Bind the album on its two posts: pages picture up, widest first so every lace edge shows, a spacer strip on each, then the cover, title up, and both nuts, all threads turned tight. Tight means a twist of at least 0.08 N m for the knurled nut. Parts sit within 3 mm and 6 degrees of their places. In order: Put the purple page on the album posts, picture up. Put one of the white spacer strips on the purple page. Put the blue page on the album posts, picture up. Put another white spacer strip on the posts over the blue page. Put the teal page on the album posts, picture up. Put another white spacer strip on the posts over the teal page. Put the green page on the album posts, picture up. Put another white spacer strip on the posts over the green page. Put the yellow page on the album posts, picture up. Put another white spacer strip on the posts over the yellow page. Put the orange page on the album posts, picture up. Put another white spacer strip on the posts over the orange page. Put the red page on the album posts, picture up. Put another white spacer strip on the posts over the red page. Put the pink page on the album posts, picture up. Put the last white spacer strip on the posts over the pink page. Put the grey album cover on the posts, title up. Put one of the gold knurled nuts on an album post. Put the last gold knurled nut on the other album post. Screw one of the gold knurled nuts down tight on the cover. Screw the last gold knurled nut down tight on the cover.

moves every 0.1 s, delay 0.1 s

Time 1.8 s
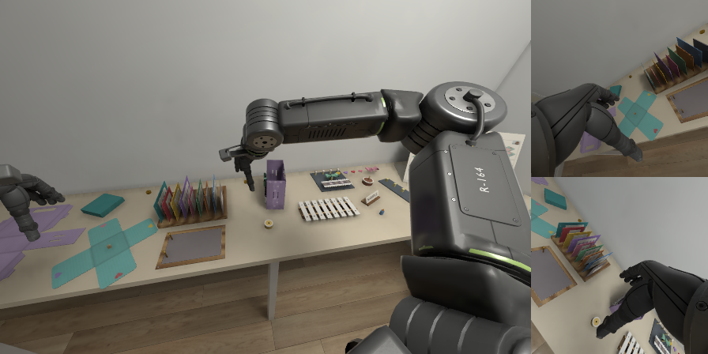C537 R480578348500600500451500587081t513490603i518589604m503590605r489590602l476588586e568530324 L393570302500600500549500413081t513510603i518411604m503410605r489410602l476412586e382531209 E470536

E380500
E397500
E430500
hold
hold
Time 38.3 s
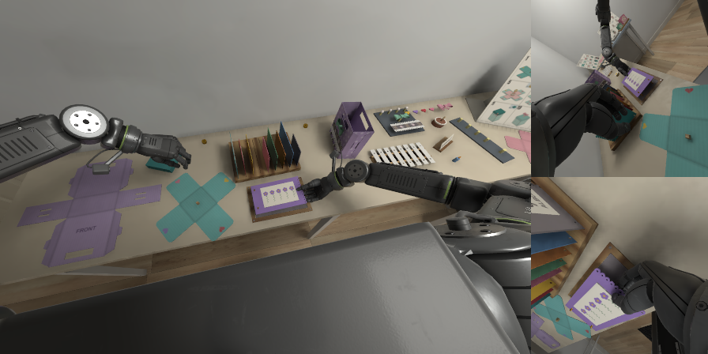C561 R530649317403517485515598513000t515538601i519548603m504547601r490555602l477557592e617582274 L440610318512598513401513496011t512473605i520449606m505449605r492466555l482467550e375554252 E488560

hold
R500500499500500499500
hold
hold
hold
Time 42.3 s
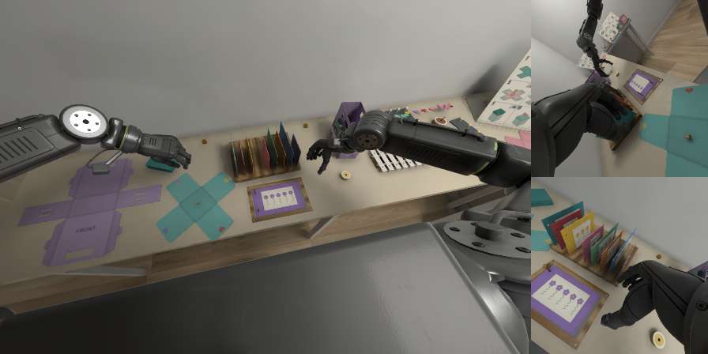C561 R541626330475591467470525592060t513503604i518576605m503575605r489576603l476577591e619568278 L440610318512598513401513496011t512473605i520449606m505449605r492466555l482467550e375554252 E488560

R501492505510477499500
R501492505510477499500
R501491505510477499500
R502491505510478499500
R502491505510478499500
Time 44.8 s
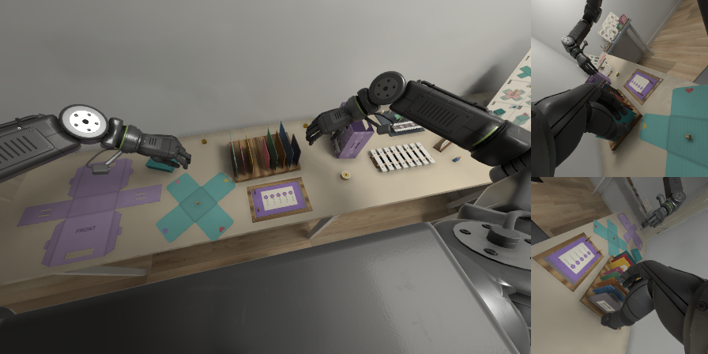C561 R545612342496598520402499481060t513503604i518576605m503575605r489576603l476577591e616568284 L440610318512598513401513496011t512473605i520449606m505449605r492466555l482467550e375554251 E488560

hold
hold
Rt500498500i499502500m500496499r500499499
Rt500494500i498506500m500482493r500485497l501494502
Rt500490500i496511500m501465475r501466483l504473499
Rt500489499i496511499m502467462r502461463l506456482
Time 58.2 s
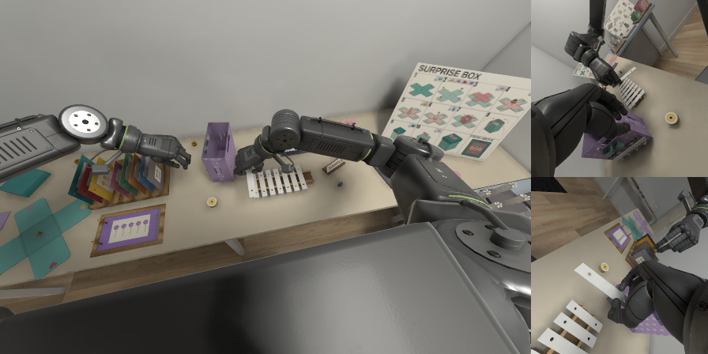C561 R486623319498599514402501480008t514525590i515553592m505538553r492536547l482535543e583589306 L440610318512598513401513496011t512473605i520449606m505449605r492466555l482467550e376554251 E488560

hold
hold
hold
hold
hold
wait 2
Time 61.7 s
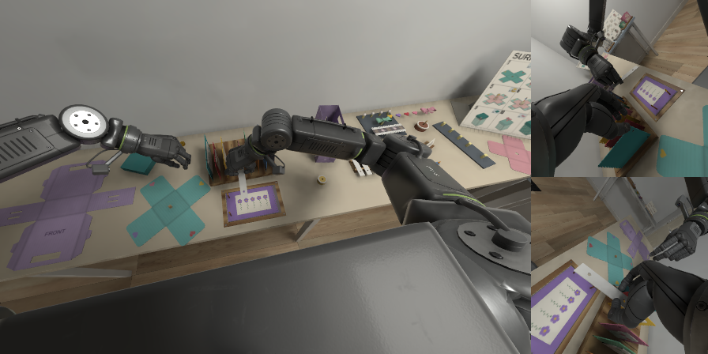C561 R482621317498599515402501480008t514525590i515553592m505538553r492536547l482535543e579590309 L440610318512598513401513496011t512473605i520449606m505449605r492466555l482467550e376554251 E488560

B499536501
B500530500
B500523500
B500516500
B500508500
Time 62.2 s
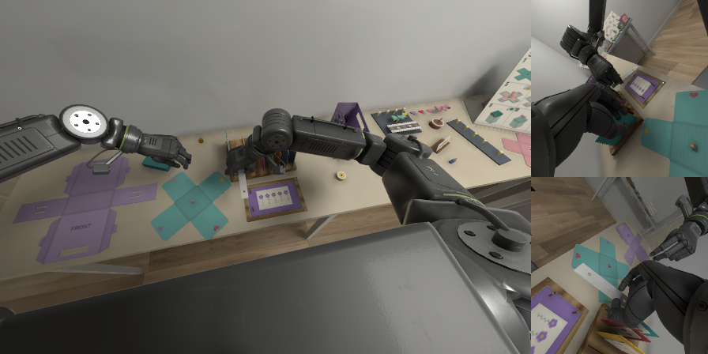C561 R482621317498599515402501480008t514525590i515553592m505538553r492536547l482535543e579590309 L441610318512598513401513496011t512473605i520449606m505449605r492466555l482467550e376554252 E488560

hold
hold
Ri502491496
hold
hold
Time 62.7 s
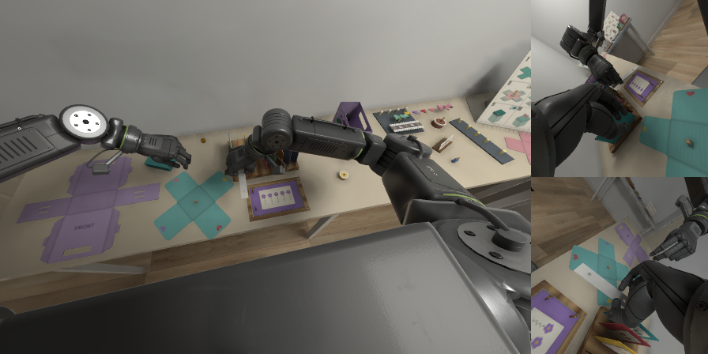C561 R482621317497599515402500480008t514525590i515553592m505538553r492536547l482535543e577590309 L440610318512598513401512496011t512473605i520449606m505449605r492466555l482467550e375554251 E488560

hold
hold
hold
R502510501498500500500
R503521503495500499500
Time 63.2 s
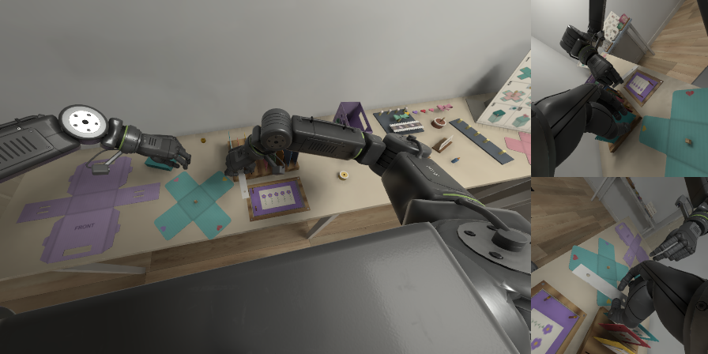C561 R482621317497599515402500480008t514524591i516552592m505538553r492536547l482535543e578590309 L440610318512598513401513496011t512473605i520449606m505449605r492466555l482467550e375554251 E488560

R504537507491500498500
R505547509489500498500
R505552510488500498500
R505551508488500498500
R504543505
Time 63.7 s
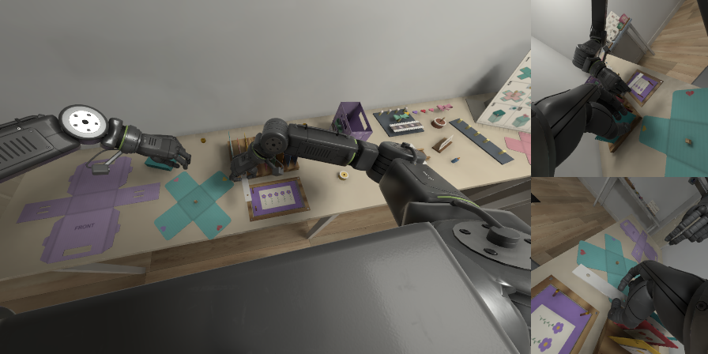C561 R483635320500600503402500480008t514524591i516552592m505538553r492536547l482535543e577594306 L440610318512598513401513496011t512473605i520449606m505449605r492466555l482467550e376554251 E488560

R502532503495500499500
R502519501
hold
hold
hold
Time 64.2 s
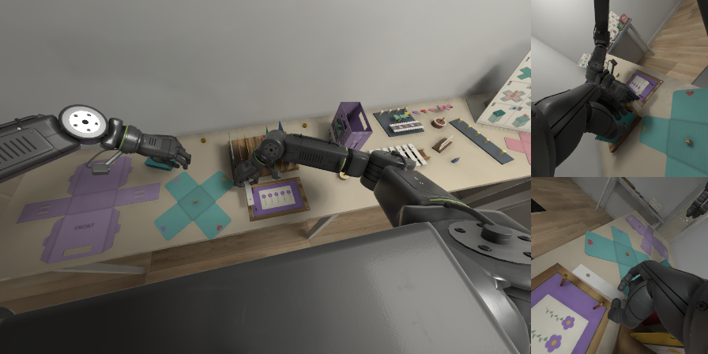C561 R484648321501600494402500480008t514524591i516552592m505538553r492536547l482535543e575599304 L440610318512598513401513496011t512473605i520449606m505449605r492466555l482467550e376554251 E488560

R500500499
hold
hold
R501499499
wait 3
R504500496499501500500
R507501493
R510502490498501500500
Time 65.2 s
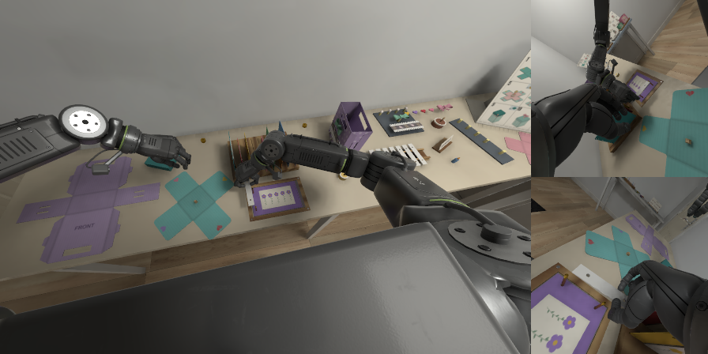C561 R484648320501600494402500480008t514524591i516552592m505538553r492536547l482535543e575599304 L440610318512598513401513496011t512473605i520449606m505449605r492466555l482467550e376554251 E488560

R511502490498501500500
R511501490497501500500
R510502491
R507503492
R505504494499500500500
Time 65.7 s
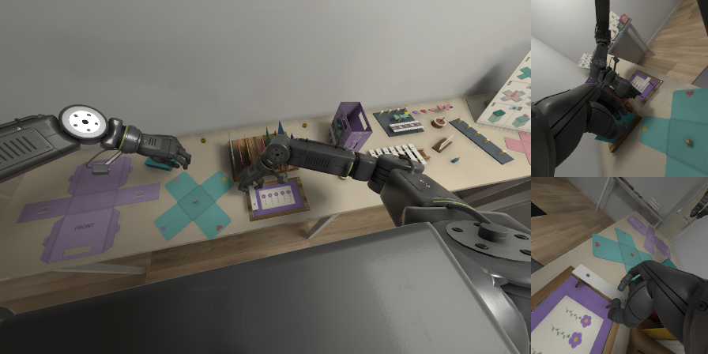C561 R488649317501600491402500482008t514524591i516552592m505538553r492536547l482535543e579599302 L440610318512598513401513496011t512473605i520449606m505449605r492466555l482467550e375554251 E488560

R503504497
Rt502509496
R501502499
R500501498
R499501499
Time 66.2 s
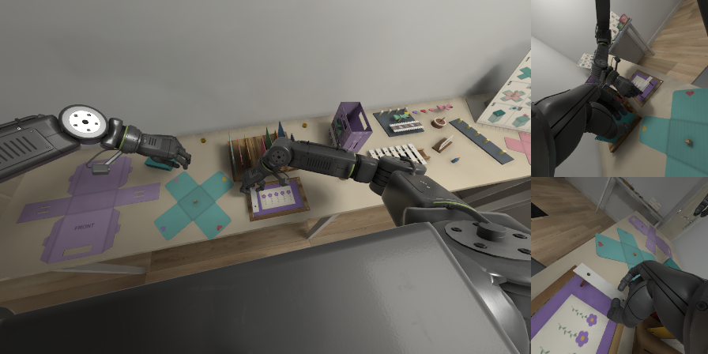C561 R489651316501600491402499482008t515524591i516552592m505538553r492536547l482535543e580600301 L440610318512598513401513496011t512473605i520449606m505449605r492466555l482467550e375554251 E488560

hold
R500501500
hold
hold
R502501499
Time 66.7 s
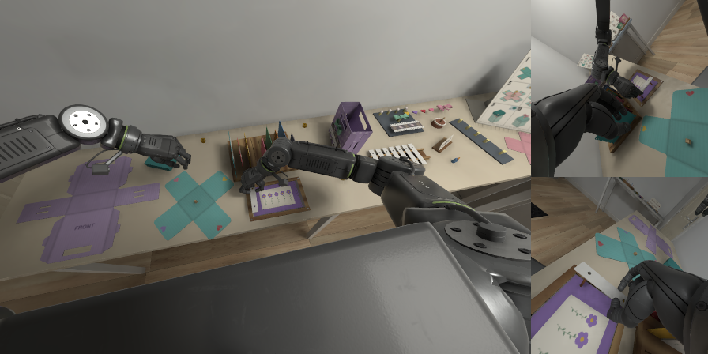C561 R489651316501600491402499482008t515524591i516552592m505538553r492536547l482535543e580600301 L440610318512598513401513496011t512473605i520449606m505449605r492466555l482467550e375554251 E488560

R501501499
R501502499
hold
hold
hold
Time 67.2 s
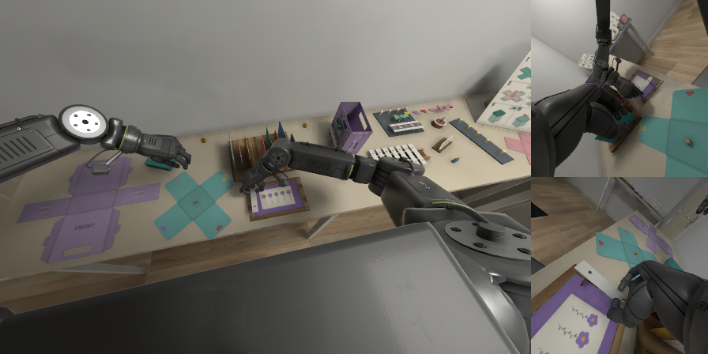C561 R489652316501600490402499482008t515524591i516552592m505538553r492536547l482535543e580600301 L440610318512598513401513496011t512473605i520449606m505449605r492466555l482467550e375554251 E488560

hold
R501500499
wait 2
R500499500498500500500
R500498500496500500500
hold
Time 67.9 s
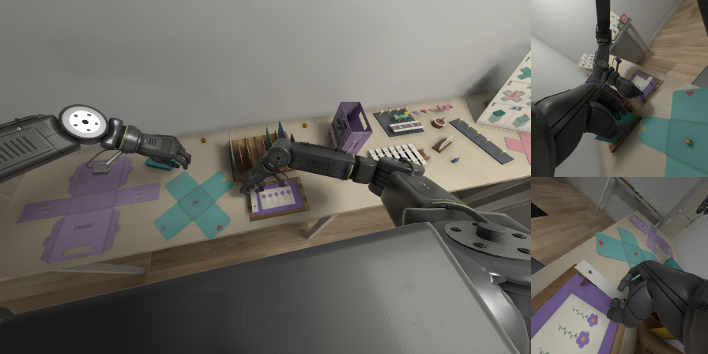C561 R489652316501599490402499482008t515524591i516552592m505538553r492536547l482535543e580600301 L440610318512598513401513496011t512473605i520449606m505449605r492466555l482467550e375554251 E488560

hold
R500499499499498500500
R501499499500497500500
R501499499500496500500
R501500500500496500500
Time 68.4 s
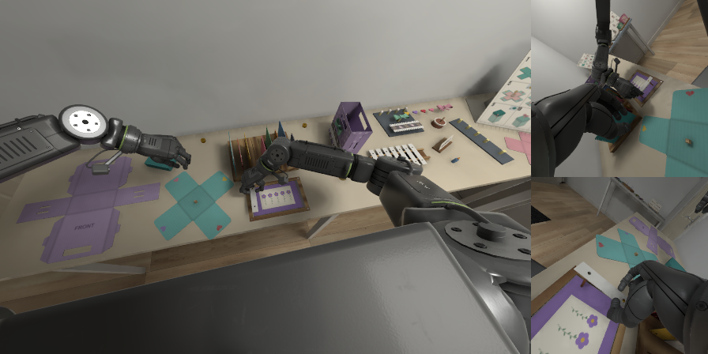C561 R489652316502599487402499480008t515524591i516552592m505538553r492536547l482535543e579600301 L440610318512598513401513496011t512473605i520449606m505449605r492466555l482467550e375554251 E488560

R501500500501497500500
R501500499502498500500
R501500499503499501500
R501500499503500501500
R501500499503500501500
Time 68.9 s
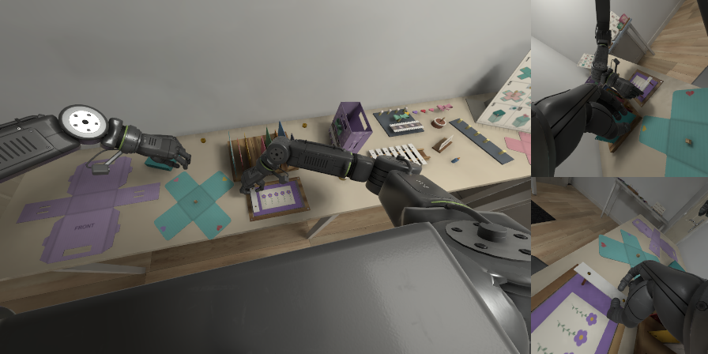C561 R489652316502599488403499476008t515524591i516552592m505538553r492536547l482535543e578600301 L440610318512598513401513496011t512473605i520449606m505449605r492466555l482467550e376554251 E488560

R501499499502499500500
R501499499502499500500
R501499499502500500500
R500500499502501500500
R501500499502502501500
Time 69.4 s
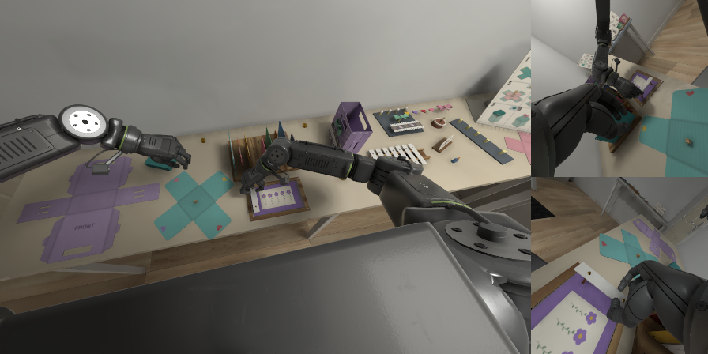C561 R489652316501600492403499476008t516524591i516552592m505538553r492536547l482535543e579600301 L440610318512598513401513496011t512473605i520449606m505449605r492466555l482467550e376554251 E488560

R501500499502501501500
R501500499503500501500
R500500498504499501500
R500500498505499501500
hold
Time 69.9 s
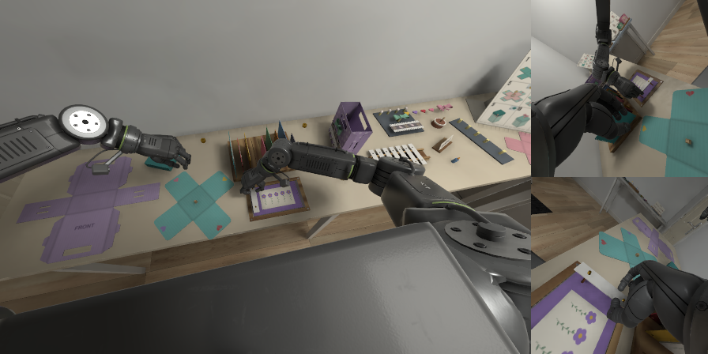C561 R489652316500600495403499477008t516524591i516552592m505538553r492536547l482535543e580600301 L440610318512598513401513496011t512473605i520449606m505449605r492466555l482467550e375554251 E488560

hold
R501499499
hold
hold
R501502499
R501505499
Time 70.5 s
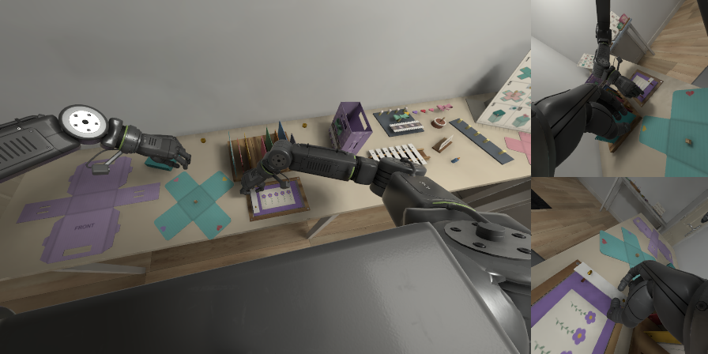C561 R489652316500600498403499476008t516524591i516552592m505538553r492536547l482535543e580600300 L440610318512598513401513496011t512473605i520449606m505449605r492466555l482467550e375554251 E488560

R501507499
R500507499
hold
hold
Rt500509497i501491495
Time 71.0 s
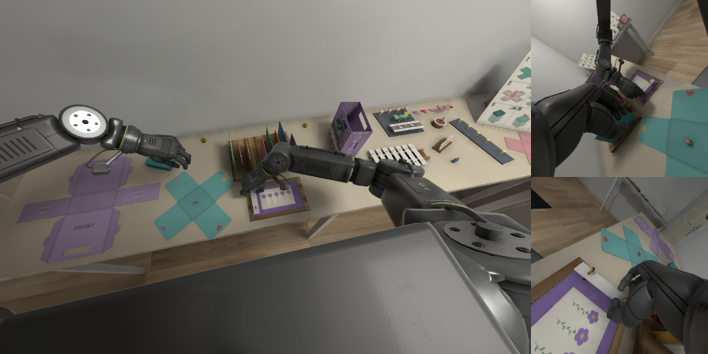C561 R489654316500600498403499476008t516524591i516552592m505538553r492536547l482535543e580601300 L440610318512598513401513496011t512473605i520449606m505449605r492466555l482467550e375554251 E488560

hold
hold
Rt500505498i500496498
R501499500t500500499i500500501
Rt500499499i500502500
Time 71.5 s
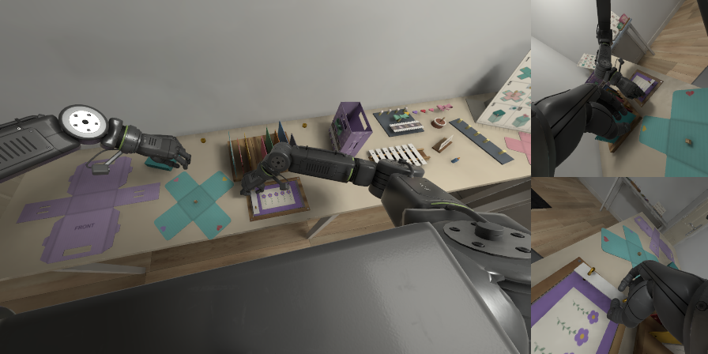C561 R489654316500600498403499476008t515524591i515552591m505538553r492536547l482535543e580601300 L440610318512598513401513496011t512473605i520449606m505449605r492466555l482467550e375554251 E488560

Rt500498499
R501499499t500497500i500503500
Rt499495500i499507500m500499504r500499503l501498502
Rt499497500m500499506l501498503
Rm500499506r500498506l500499504
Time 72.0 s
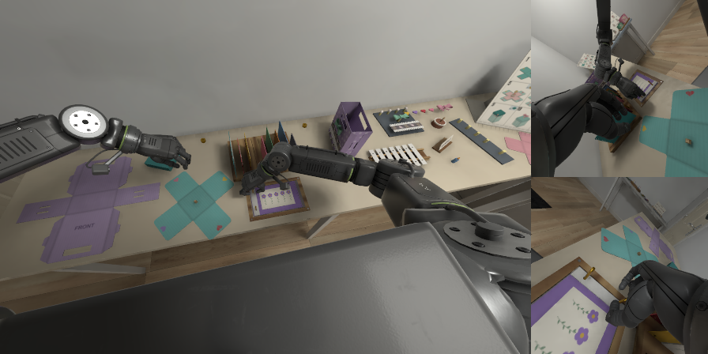C561 R489654316500600498403499476014t515520590i515557592m505537555r492535548l482534544e580601300 L440610318512598513401513496011t512473605i520449606m505449605r492466555l482467550e375554251 E488560

Rm500500505r500499503l500499503
Rm500500504
Rr500500502l500500501
R500500499r500499502l500500501
R501499499r500500502l500500501
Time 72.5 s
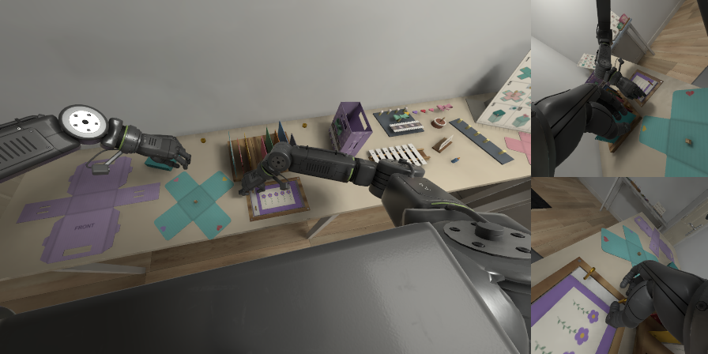C561 R489654316500600498403499476016t514519590i514560592m505536562r492534553l482533548e580601300 L440610318512598513401513496011t512473605i520449606m505449605r492466555l482467550e375554251 E488560

R501495499r500500502l500500501
R501490499l501500501
R500484499l501500501
R498480503499501500500l500500501
R492478508498502500500l500500501
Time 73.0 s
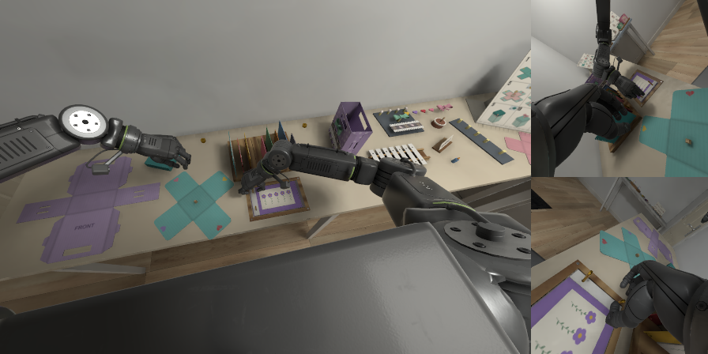C561 R489651316500600498403500476016t514519590i514560592m505536562r492534555l482533549e580600300 L440610318512598513401513496011t512473605i520449606m505449605r492466555l482467550e375554251 E488560

R488481513498503499500
R486486515498503499500
R489492512498502499500
hold
hold
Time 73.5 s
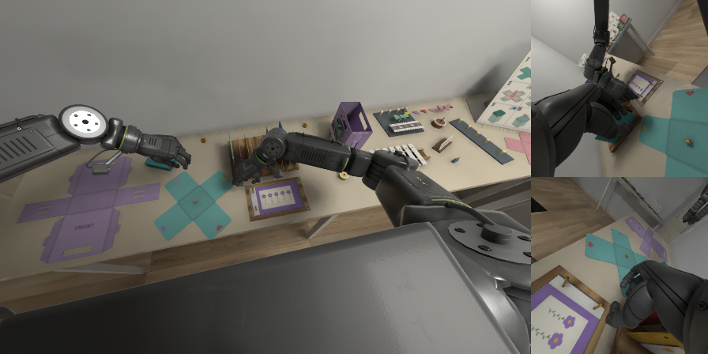C561 R484645321501600495402500479016t514519590i514560592m505536562r492534555l482533550e576598304 L440610318512598513401513496011t512473605i520449606m505449605r492466555l482467550e376554251 E488560

hold
hold
Rt500499501i500501502m500500501
Rt500495507i499507508m499501510r500499504l500500501
Rt500485513i501518513m499509527r499502523l501498512
Rt499476512i502523510m498533539r497522542l499508532
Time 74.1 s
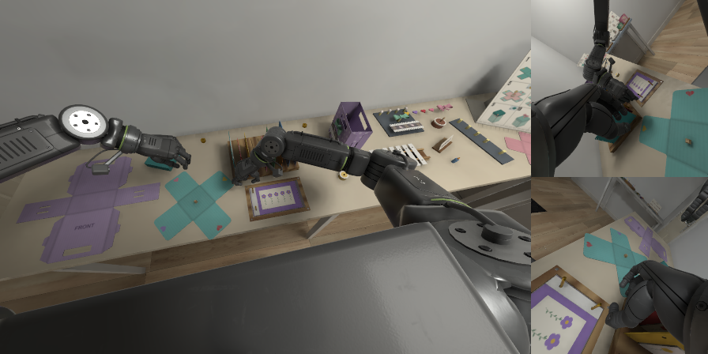C561 R484645321501600495402500480021t514516594i513564597m505536568r492533557l482532551e575598304 L440610318512598513401513496011t512473605i520449606m505449605r492466555l482467550e376554251 E488560

Rt500476506i503519505m499550532r496551542l494535539
Rt499485501i502509501m499545517r497551525l493553525
Ri502504500m500523503r500532507
Rt499497499i502502499m500510499r501514498l499524496
Rr501508499l500510495
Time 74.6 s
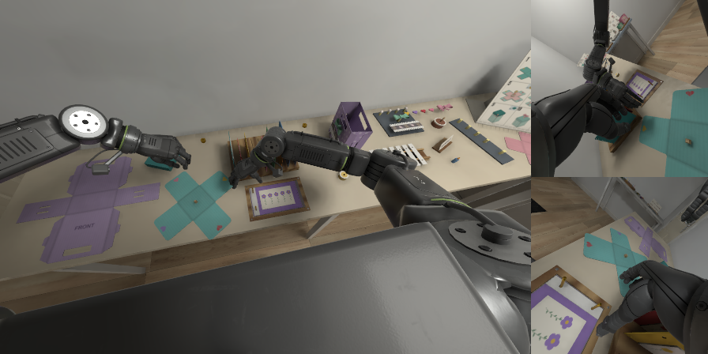C561 R484645321501600495402500479081t513491604i517588605m503587605r489583604l476581589e575598304 L440610318512598513401513496011t512473605i520449606m505449605r492466555l482467550e376554251 E488560

Rm500503500
Rl500503498
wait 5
R502490500499501500500t500510502i500497500m500495500r500495500l500495503
R504480500497503501500t500516502i500491500m500489500r500489500l500490504e505491505
R507468501492506502500t500516501i500491500m500488500r500489499l500489504
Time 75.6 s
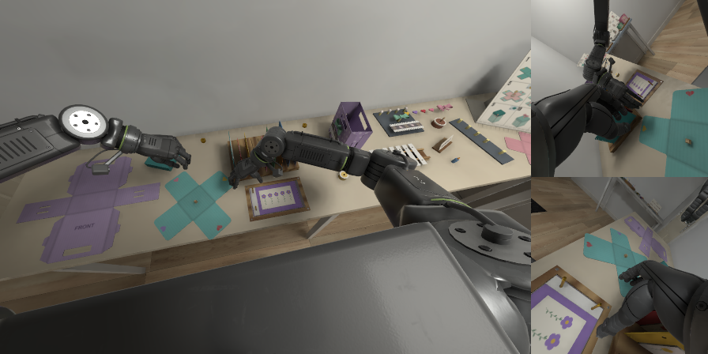C561 R484644321501600495402500480081t513491603i518585606m503589605r489589603l477584588e575598304 L440610318512598513401513496011t512473605i520449606m505449605r492466555l482467550e376554251 E488560

R511462502487509504500t500512500m500488500r500490499l500488502 L502499500
R514456503484512505500t500510500i500493499m500488500r500489500l500489500 L510500504
R517454503482514505500t500512500i500491500m500488500r500488500 L521502510499499500500
R519452503481514505500t500514500i500490500m500488500r500488500l500492499 L535504518499498500500
R521453503480514505500i500489500m500488500r500488500l500491500 L546505525498497500500e521499544
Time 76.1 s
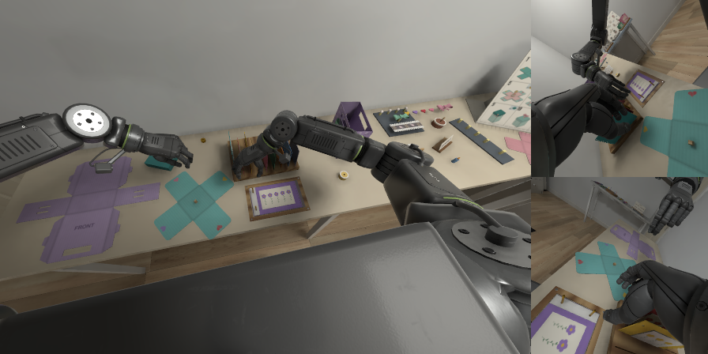C561 R488629322494598479400493493046t513512605i518571606m503570605r489571602l477564592e581593305 L443610319512598513401513495011t512473605i520449606m505449605r492466555l482467550e377554254 E488560

R522453504480514505500t500509500i500488500m500488500r500488500l500496500 L554505530498497499500e528498551
R523454503480514505500t500503500m500495500r500493500l500496500 L558504532498497499500e534499553
R525455503480514505500t500503500i500493500m500495500r500495500 L560504533498496499500e538500552
R527456503480514505500t500503499i500497499m500499500r500497500 L561504533498496499500e543501551
R530458503480514505500t500509497i500495498m500496499 L561504533498496499500e547501548
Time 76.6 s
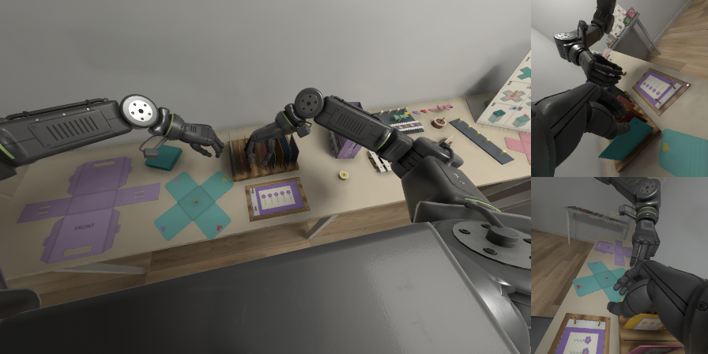C561 R496610323481587455402487517020t513524605i518556606m503557605r489557602l477557592e590587303 L463613331512599509401513491011t512473605i520449606m505449605r492466555l482467550e388554273 E488560

R532460503481514505500t500501500i500499500m500498500 L561504533499496499500
R536464504481514505500 L561505533499496499500
R540469504481514505500 L561506533499496500500
R545477504480514505500 L560507533498497499500e561511533
R548485504480514506500t500499500 L560509533498497499500
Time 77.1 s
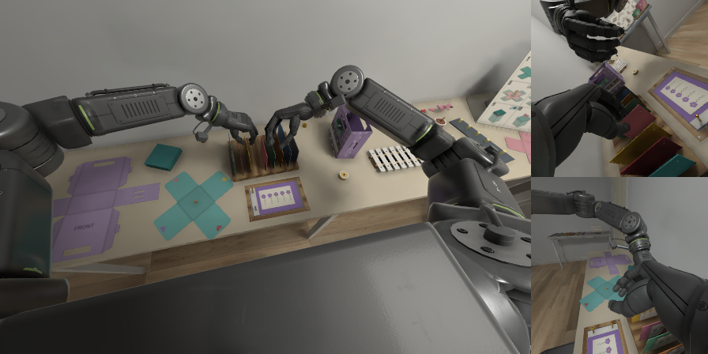C561 R509593324464571439409488540015t513526604i518554606m503554605r489554602l477556592e602581296 L488615345512599506402513485011t512473605i520449606m505449605r492466555l482467550e408555291 E488560

R550496504480514506500e530484469 L559511533498496499500
R549505505481513505500 L558513532499496499500
R545514504482512504500 L554514530499496499500
R538518503484511504500 L546516525
R529518502487509503500 L531519516e553528499
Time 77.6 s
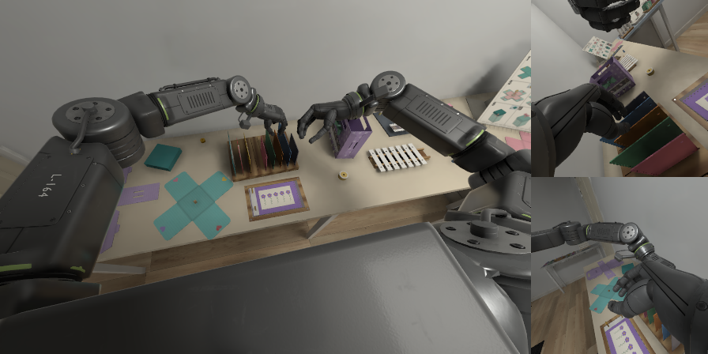C561 R528591326447549431419495559016t513525604i518554606m503553605r489554602l477556592e614575283 L512620359513599503403513481011t512473605i520449606m505449605r492466555l482467550e435562300 E488560

R521514501491507502500 L515520508e534527496
R511509499495504501500 L504516502501499500500
hold
hold
hold
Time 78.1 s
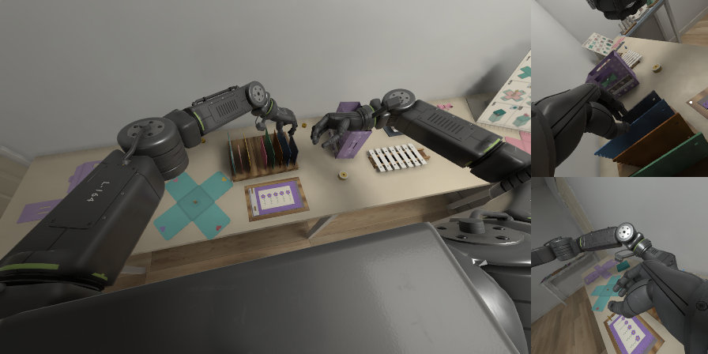C561 R537596327438538431426500567016t513525604i518554606m503553605r489554602l477556592e617573278 L520627363513599503403514479011t512473605i520449606m505449605r492466555l482467550e449571300 E488560

R500499499
L499499498
hold
hold
hold
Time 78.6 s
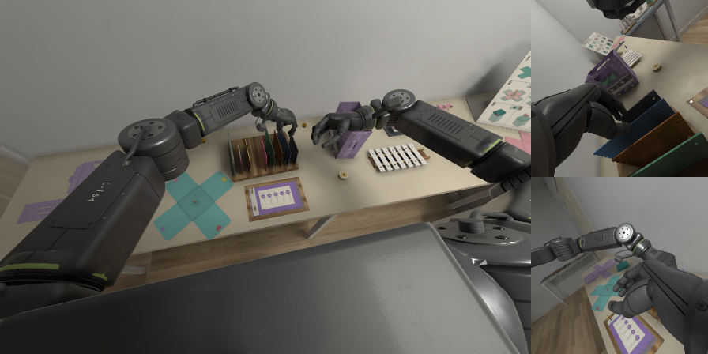C561 R537596327438538431426501567016t513525604i518554606m503553605r489554602l477556592e617573278 L520627363513599503403514479011t512473605i520449606m505449605r492466555l482467550e449571300 E488560

hold
hold
R499499498
R498499498 L499498498
R497499498
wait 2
R499499498
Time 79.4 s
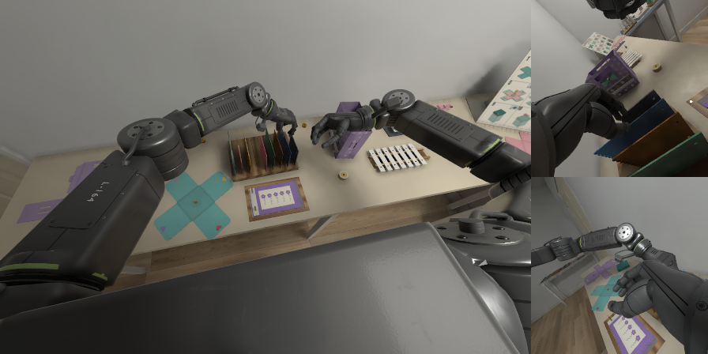C561 R536596327438538431426501567016t513525604i518554606m503553605r489554602l477556592e617573278 L520627363513599503403514479011t512473605i520449606m505449605r492466555l482467550e449571300 E488560

hold
hold
L498506498500499500500
L497514498499498499500
L497518498
L497517498
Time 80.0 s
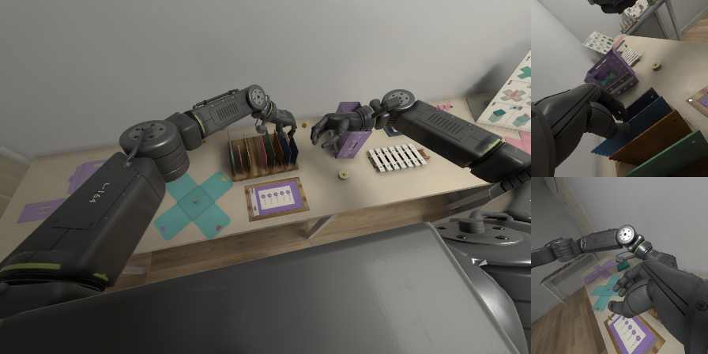C561 R536596327438538431426501567016t513525604i518554606m503553605r489554602l477556592e618573278 L519629363514599503404514478011t512473605i520449606m505449605r492466555l482467550e449572299 E488560

L498511498
hold
hold
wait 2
Lt500495500i500506500m500505500
hold
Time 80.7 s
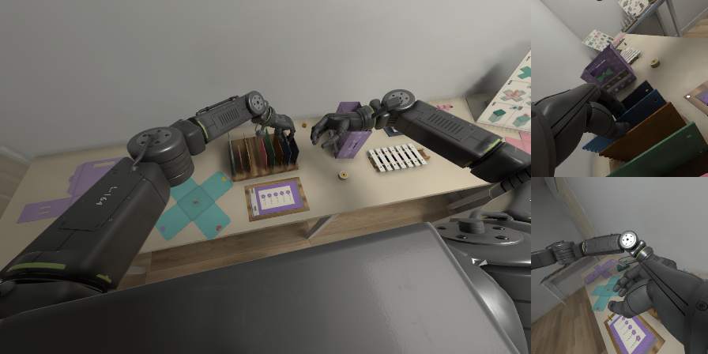C561 R536596327438538431426501567016t513525604i518554606m503553605r489554602l477556592e618573278 L519633363514599503404514477011t512473605i520449606m505449605r492466555l482467550e450575299 E488560

Lt500494500i500507500m500505500
Lt500495500i500506499m500505500
Lt500495500m500505500
Lt501494498m500502499
Lt502488495i498506497m500503497r500500498l501499498
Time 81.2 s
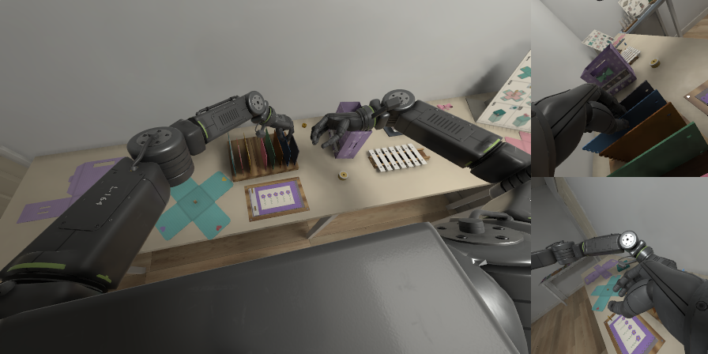C561 R536596327438538431426501567016t513525604i518554606m503553605r489554602l477556592e618573278 L519633363514599503404514477000t512467605i520456606m505455606r492466555l482467550e450575299 E488560

Lt502484493i498508497m500505496
Lt502486494r500500497
Lt502486494i498509497m499507497l500500498
Lr500500498
Lr500500498l500500498
L499498498
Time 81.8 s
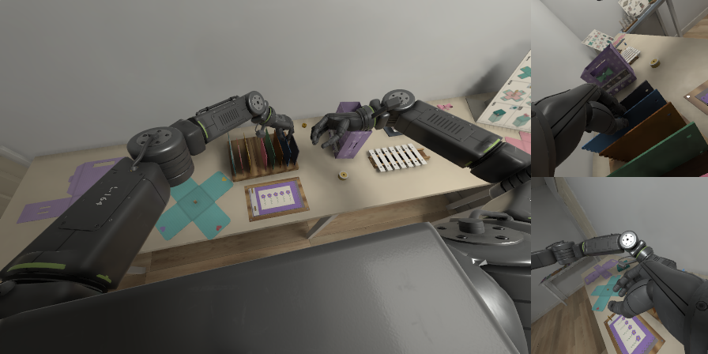C561 R536596327438538431426501567016t513525604i518554606m503553605r489554602l477556592e618573278 L519633363514599503404514477000t513466604i521457606m505456605r492466552l482467547e450575299 E488560

L499492499m500506497r500500498l500499498
L499485499
L499477498t502485494r499500498l500499498
L499470498
L499458498e490475506
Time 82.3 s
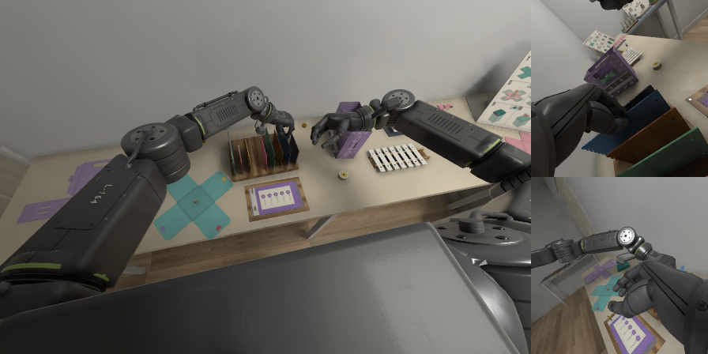C561 R536596327438538431426501567016t513525604i518554606m503553605r489554602l477556592e617573278 L519629363514599503404514477000t513466604i521457606m505456605r492466549l482465544e449573299 E488560

L499448498r500499499l500499499e489468506
L499438498
L499436495501501500500
L496444481503505499500
L493457463505510498500r500499499
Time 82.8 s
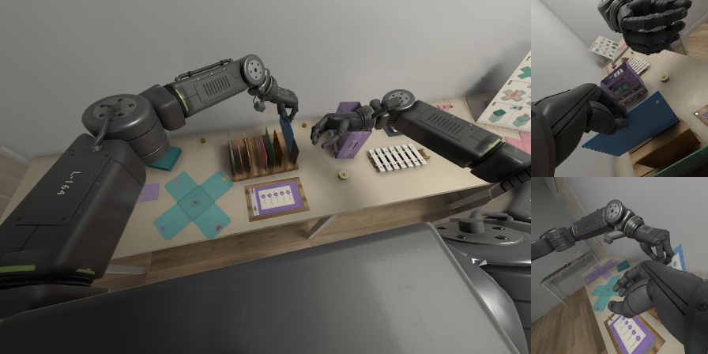C561 R536596327438538431426501567016t513525604i518554606m503553605r489554602l477556592e618573277 L519607363514599503404514478000t513466604i521457606m505456605r492465548l482464543e443561301 E488560

L490472447507514497500e450483493
L488483436508517496500e448489489
L487493431508519496500e451495486
L487500429508519496500e455502486
L487504429508520496500e459505484
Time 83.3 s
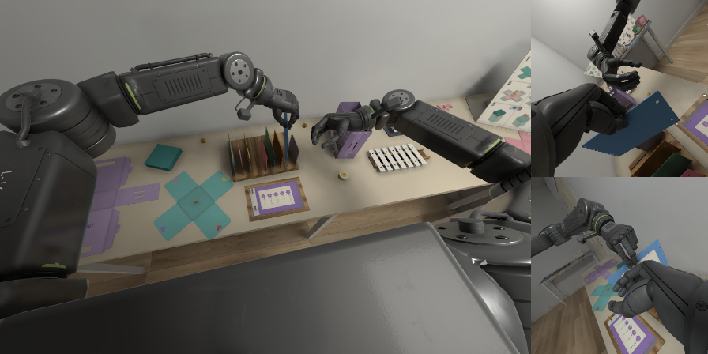C561 R536596327438538431426501567016t513525604i518554606m503553605r489554602l477556592e618573278 L515597341519598511402519499000t513466604i521457606m505456605r492465547l482464543e424553298 E488560

R499500498 L488507429508520495500
R495503493 L488510430508520495500
R490507487 L487511430508519496500
R483511479 L487512430508519496500e472511483
R478514473499500500500 L487512431509519496500e477510484
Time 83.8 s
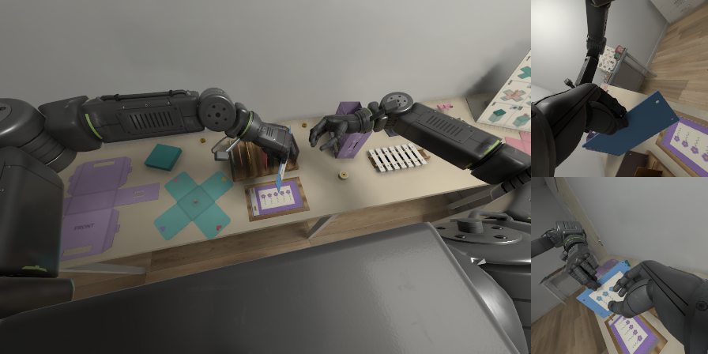C561 R535597325438538431426500567016t513525604i518554606m503553605r489554602l477556592e618573277 L511600313529594517407523528000t513466604i521457606m505456605r492465547l482464543e409556291 E488560

R476514471 L489511434508519496500e478510485
R476513472 L490509440507517496500e482508487
R480510477 L492507452505514497500e487508490
R485508482 L494505464504510498500
R491505489 L496503478
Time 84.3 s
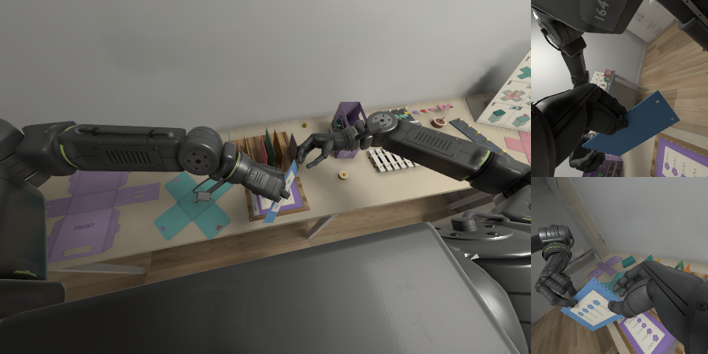C561 R526603315438537431426501567016t513525604i518554606m503553605r489554602l477556592e619574275 L507604290538591519417523551000t513466604i521457606m505456605r492465547l482464543e400558286 E488560

hold
L499500495
L499500498500501500500
hold
hold
